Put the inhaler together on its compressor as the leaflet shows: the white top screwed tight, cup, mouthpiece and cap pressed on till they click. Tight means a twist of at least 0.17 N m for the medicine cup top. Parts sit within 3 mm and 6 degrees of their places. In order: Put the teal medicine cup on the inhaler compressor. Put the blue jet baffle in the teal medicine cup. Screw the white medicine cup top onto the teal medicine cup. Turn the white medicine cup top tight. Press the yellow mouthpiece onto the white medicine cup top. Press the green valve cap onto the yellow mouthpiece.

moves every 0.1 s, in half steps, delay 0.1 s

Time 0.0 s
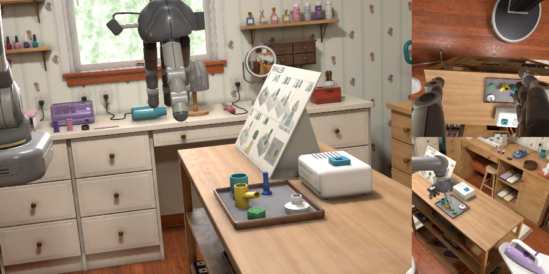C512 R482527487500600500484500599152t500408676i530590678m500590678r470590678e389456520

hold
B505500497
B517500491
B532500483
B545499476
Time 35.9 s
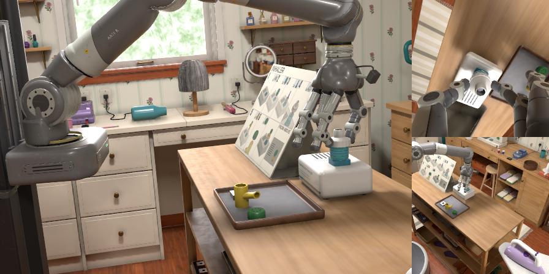C512 R570562547497600498413496451043t500466675i530602673m500532677r470599675e477473567

R500500500500548500500i500496502
R500500498500550500500
R500498498500550500500i500499500
R500498500500546500500i500499500
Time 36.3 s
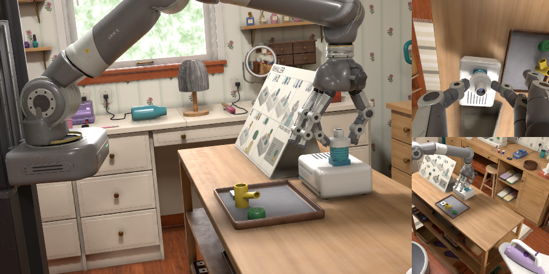C512 R570562547496600499401496487043t500466675i530598675m500532677r470598676e478473569

R500498500500530500500i500498501
hold
Ri500497501
hold
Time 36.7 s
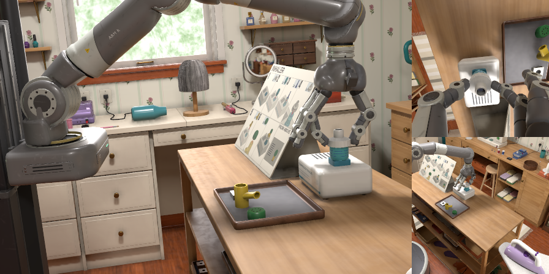C512 R570562547496600500400496502043t500466675i530597676m500532677r470598676e478474570

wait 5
Rt500514496m500478493
Rt500499500m500499500
Rt500498500m500501500
R500494498t500497500m500502500
R500482500t500497500m500503500
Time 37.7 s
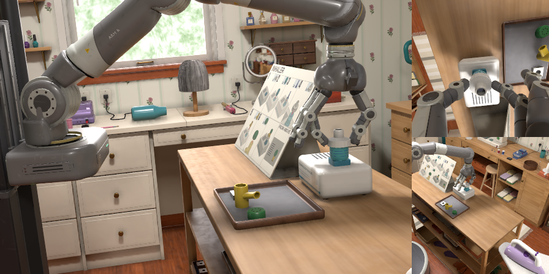C512 R570562547496600500400496503047t500464676i530595676m500534678r470598676e478474570

R498462500500500500500t500494500i500509496m500506500r500508496
R487440497500490500500i500519490r500515491
R468430493500480500500i500523486r500515491
R440454487500468500500i500518487r500512492
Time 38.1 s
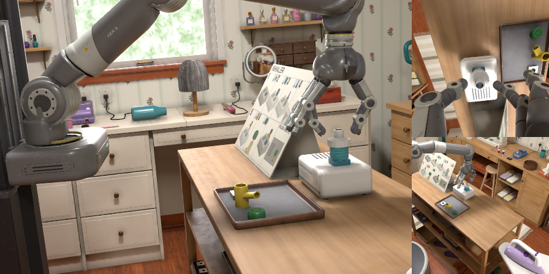C512 R569554546497600500400497500056t500459675i530603673m500539678r470605672e476471570

R416486480500460500500r500510492
R401512477502454500500i500507494e419428486
R394526475502450500500i500505496r500505496e416434482
R391536473500450500500e421448487
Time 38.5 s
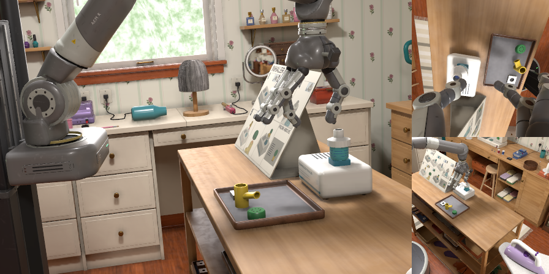C512 R552549542498600499404498471059t500457675i530621660m500540678r470616664e461456568

R392544477500450500500
R397550478502448500500r500505496
R400554475502448500500r500505496
R413558479502454502500
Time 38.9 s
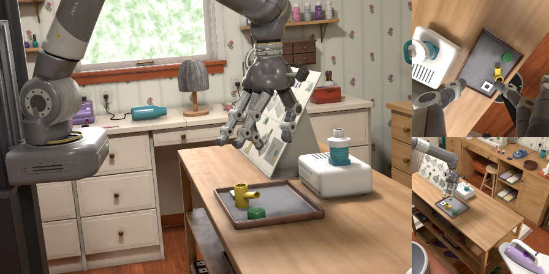C512 R525560536500600499426500432060t500457675i530624657m500541678r470621660e441445565

R431558485502462502500
R455548490500470500500
R476536493500480500500
R491520498500490500500
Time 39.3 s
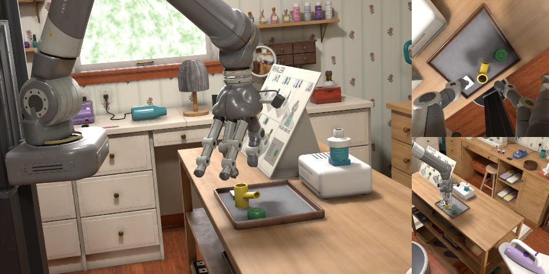C512 R513571533500600500446500416060t500457675i530624657m500541678r470625657e439444563

R498510500
hold
hold
Rt500501500m500499500
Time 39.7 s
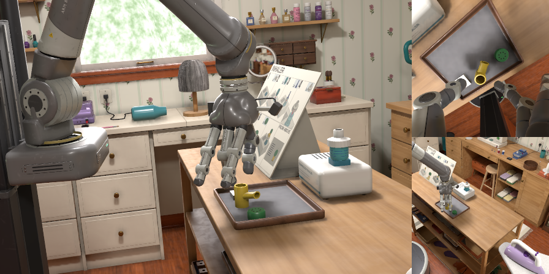C512 R512574533501600500450500413060t500457675i530624657m500541678r470625657e439444563

R500510500500500502500t500505500m500495500
R500522500
R500528500
R500528500t500506499i500498501m500491498r500498502
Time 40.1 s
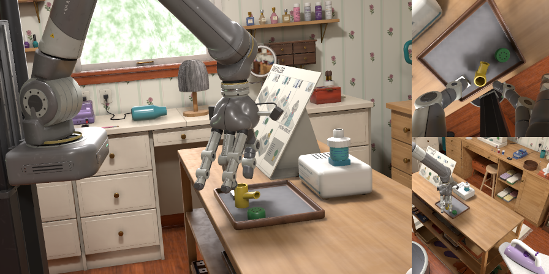C512 R512577533499600500450500413052t500461676i530624657m500537678r470625657e441445562

R500526500t500501500i500500499m500499500r500500499
R500522500t500507499i500498502m500490498r500497502
R500514500t500499501i500502498m500503501r500500499
R498510500i500501499r500505496
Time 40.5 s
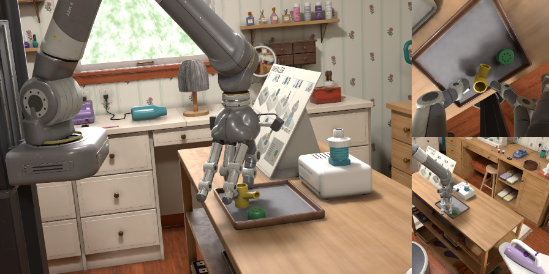C512 R512582533499600500450500413041t500465675i530624658m500530677r470620661e444447561

Rr500508493
Rr500505496
Rr500503497
hold
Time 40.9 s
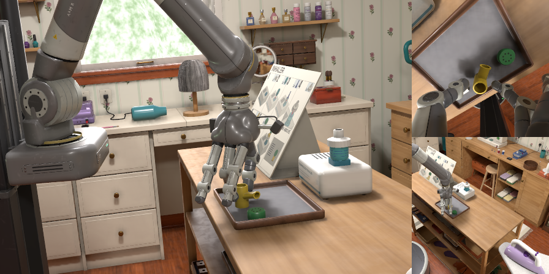C512 R512583533500600500450500413048t500463676i530624657m500535678r470624657e445447561

hold
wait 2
R500502500
hold
hold
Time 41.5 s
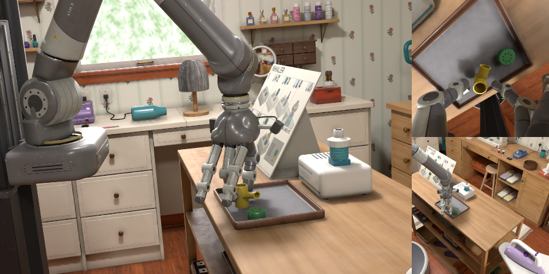C512 R512584533500600500450500413048t500463676i530624657m500535678r470625656e445447561

hold
Rt500509500m500492500
Rt500512500m500488500
Rt500512500m500488500
Rt500511500m500489500
Rt500507498i500498502m500491497r500497502
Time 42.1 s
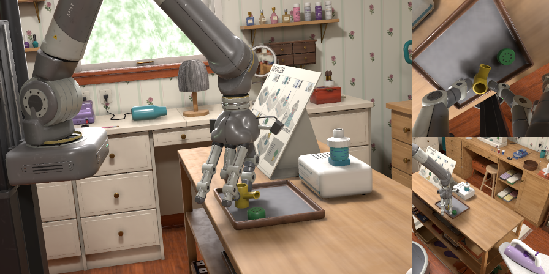C512 R512584533500600500450500413029t500472676i530624657m500525678r470625656e445447561

Rt500515494i500496504m500476490r500493506
R500500500t500524489i500493505m500463481r500493506
Rt500526488i500492506m500461480r500492506
R500492500500498500500t500527488i500492506m500460479r500492506
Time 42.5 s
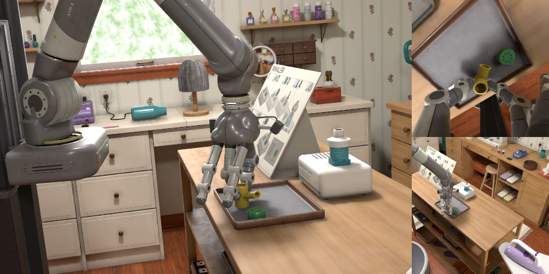C512 R512584533500600500450500413024t500475676i530621660m500523678r470620661e445447561

R500480500500490500500i500492505r500492506
R504466501498468500500i500492505r500492505
R511452504498438500500i500492505r500492505
R522444505500416500500i500494504r500492505
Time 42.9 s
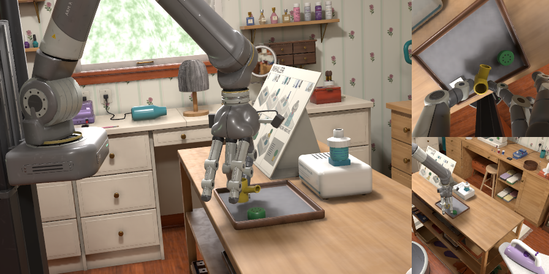C512 R512579533500600500460500408024t500476675i530610667m500523677r470611668e443446561

R530444507500404500500i500494504r500492505
R537448508500402500500i500494504r500492504
R543450511500400500500i500493504r500493504
R547454510500400500500i500493504r500494503e506506482
